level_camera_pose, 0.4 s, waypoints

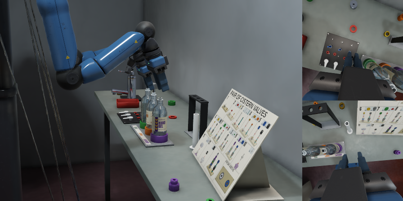R 51 291 1498, 32 94 11, 32 0 -95, 32. L 2 387 1969, 32 94 14, 38 1 -93, 9. Base. Camera 1383, 0 23 97, 100 -2 0
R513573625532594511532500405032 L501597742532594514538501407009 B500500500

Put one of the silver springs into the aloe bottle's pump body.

R513573625532594511533500406032 L500585722532594513537500407000 B500501500
